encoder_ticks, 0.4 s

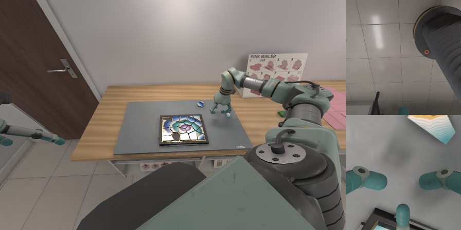R joints 47 78 -57 90 -127 96 8, 401 -553 55, 0 0 -100, -89 46 0, 43, tips 0 -29 133, 25 14 132, -26 14 133. L joints 106 49 -81 120 -116 129 -62, 394 219 317, 0 0 -100, 0 -100 0, 142, tips 0 82 147, 71 -41 147, -71 -41 147. Torso joints 428. Base. Head -31 48. Camera 92 -42 611, 57 -34 -75, -51 -86 0
2578,2937,1397,3068,601,3136,2142,43,0,-29,133,25,14,132,-26,14,133,3260,2604,1129,3413,732,3515,1344,142,0,82,147,71,-41,147,-71,-41,147,428,0,0,2048,1697,2595

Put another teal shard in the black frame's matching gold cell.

2547,2970,1404,2921,676,3079,2030,43,0,-29,133,26,14,132,-26,14,133,3259,2605,1129,3412,731,3515,1342,142,0,82,147,71,-41,147,-71,-41,147,428,0,0,2048,1698,2595
